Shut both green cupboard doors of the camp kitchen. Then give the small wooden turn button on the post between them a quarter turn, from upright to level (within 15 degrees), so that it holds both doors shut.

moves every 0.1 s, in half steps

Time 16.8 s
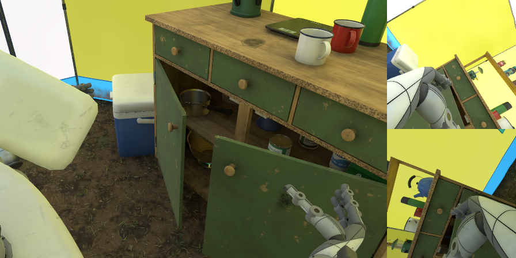C534 R567601356482483597593527523104t509490633i525612635m507613635r489613631e534672250 L434605445599486507507497400104t509510633i525388635m507387635r489387631e339625344

R500498498 L500498498
L502504498504502502500
L508516501507502509500
L516532502512504515500
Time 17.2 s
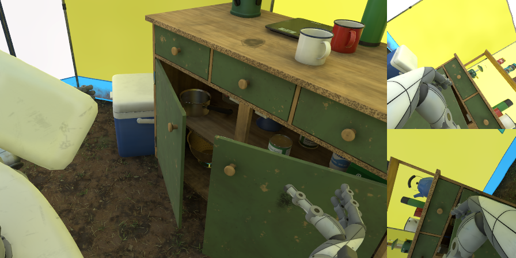C534 R567601356482483597593527523104t509490633i525612635m507613635r489613631e534672250 L435608445599490506506501400104t509510633i525388635m507387635r489387631e339625344

L524546501518508522500
L528556501519510526500
L530558499521510528500
L532558497523510529500
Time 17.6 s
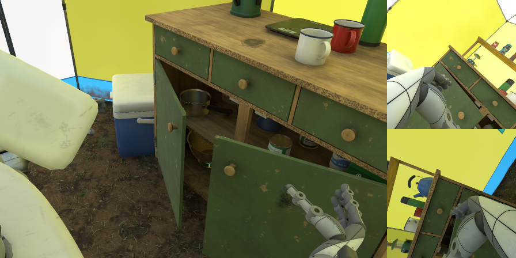C534 R567601356482483597593527522104t509490633i525612635m507613635r489613631e534672250 L441622445600509498497516401104t509510633i525388635m507387635r489387631e339623350

L532558497523508529500
L532556497521508528500
L531554495521510530500
L533552495523510531500
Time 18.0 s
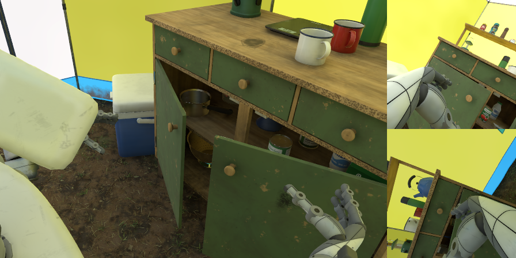C534 R567601356482483597593527522104t509490633i525612635m507613635r489613631e534672250 L448635445595531495485530406104t509510633i525388635m507387635r489387631e341624357

L533552495523510529500
L533550495521510528500
L533550495521510528500
L536546498523510529500
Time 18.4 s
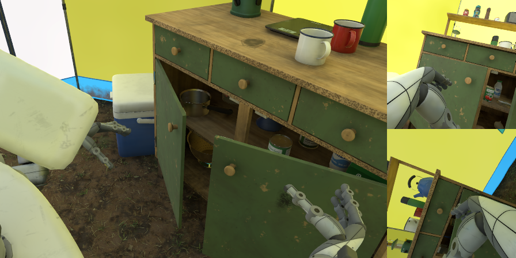C534 R567601356482483597594527522104t509490633i525612635m507613635r489613631e534672250 L456648444586551495471541413104t509510633i525388635m507387635r489387631e343624364

L538546498523512529500
L540544498523512527500
L545540497523512527500
L550538499523512527500
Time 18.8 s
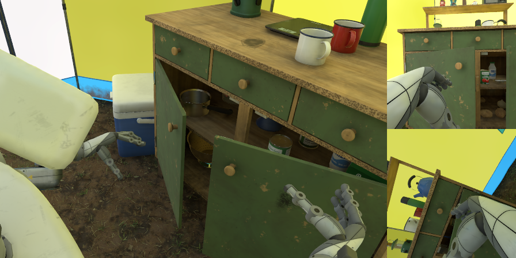C534 R567601356482483597594527522104t509490633i525612635m507613635r489613631e534672250 L465659444573568499454547425104t509510633i525388635m507387635r489387631e348625373

L558534502523512527500
L568526505524512525500
L580518508524512525500
L581510511518510520500
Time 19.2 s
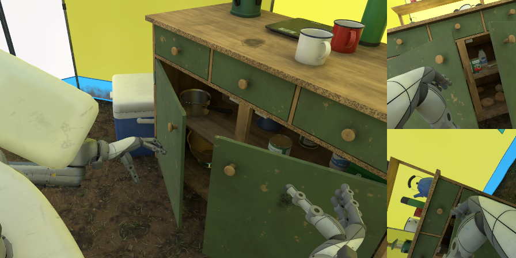C534 R567601356482483597594527522104t509490633i525612635m507613635r489613631e534672250 L480665446559580505439549438104t509510633i525388635m507387635r489387631e357624388

L575502512511506511500
L573498514506504505500e556502556
L573496518e559504553
L574496522e563506549
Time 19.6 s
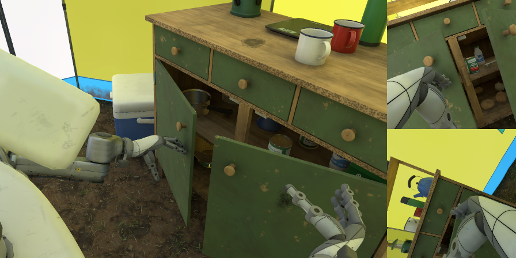C534 R567601356482483597594527522104t509490633i525612635m507613635r489613631e534672250 L496666450557582507436549441104t509510633i525388635m507387635r489387631e369624401

L576496526e568508545
L577496530e570508544
L575496534e572508542
L571496536e571506536
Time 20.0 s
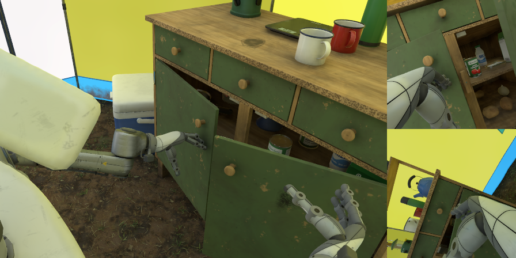C534 R567601356482483597594527522104t509490633i525612635m507613635r489613631e534672250 L512666458557582506436549441104t509510633i525388635m507387635r489387631e384626410

L568494537e571504532
L559494532e562502527
L545496529e550500521
L534496524e539500514
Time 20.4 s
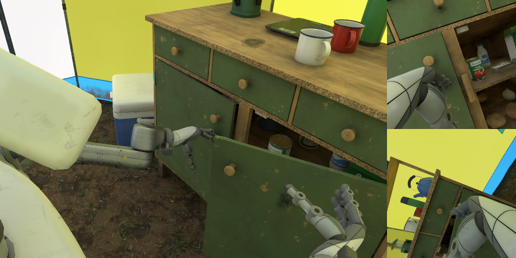C534 R567601356482483597593527522104t509490633i525612635m507613635r489613631e534672250 L524665465557582506436549441104t509510633i525388635m507387635r489387631e397626417

L526496519e531502509
L521498512e525502507
L515498510e519500506
L502496496e504502500
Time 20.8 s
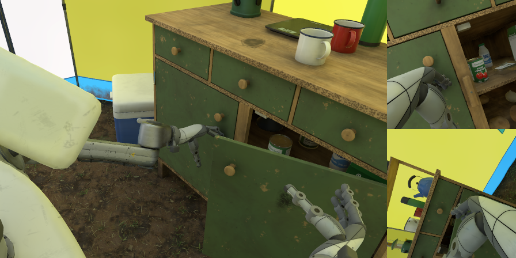C534 R567601356482483597593527522104t509490633i525612635m507613635r489613631e534672250 L528666468557582507436549441104t509510633i525388635m506387635r489387631e402625419

L485498474e481508490
L465498448e456510479
L450498426e437512469
L441498413e428512460
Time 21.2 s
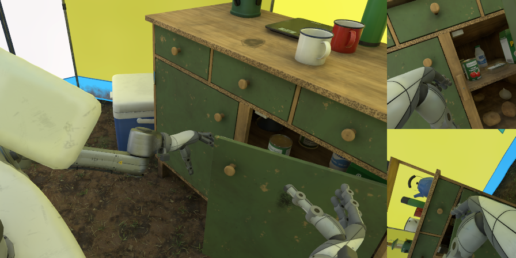C534 R567601356482483597593527523104t509490633i525612635m507613635r489613631e534672250 L520665456557582507436549441104t509510633i525388635m507387635r489387631e394627414

L438498407e426512456
L440498405e428510454
L444500402e435510453
L452498398e443514450
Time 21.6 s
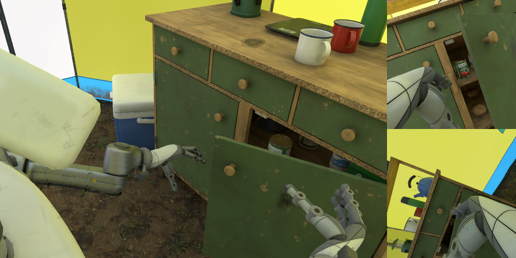C534 R567601356482483597593527523104t509490633i525612635m507613635r489613631e534672250 L507665435557582507436549441104t509510633i525388635m507387635r489387631e378630404

L461498393e453516451
L475500391e468522456
L492500389e486532462
L516500391e513544471
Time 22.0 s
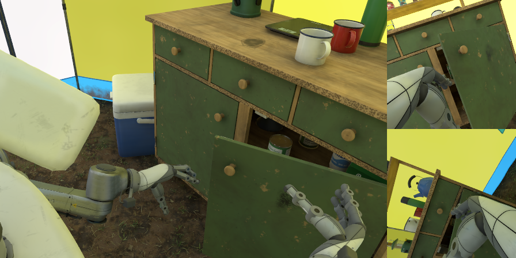C534 R567601356482483597593527523104t509490633i525612635m507613635r489613631e534672250 L503665412557582507436549441104t509510633i525388635m506387635r489387631e371635394

L537498397e540554480
L561498422e569556497
L581498460e591550516
L578498504e581526529
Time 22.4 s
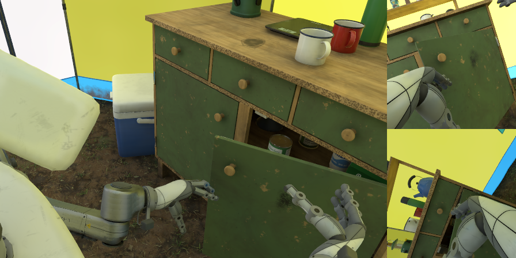C534 R567601356482483597593527522104t509490633i525612635m507613635r489613631e534672250 L518666399557582507436549441104t509510633i525388635m507387635r489387631e384647392

L554498542e553498536
R498498498 L538498562e532482538
L535498570e528480537
L537496572e532482536
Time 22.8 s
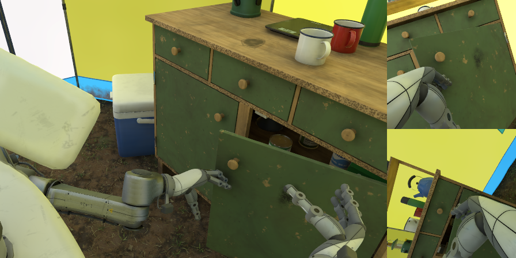C534 R567601356482483597594527522104t509490633i525612635m507613635r489613631e534672250 L527666413557582506436549441104t509510633i525388635m507387635r489387631e394645400

L540496575e539484534
L547496571e545486531
L549496570e549486529
L550496564e552488526
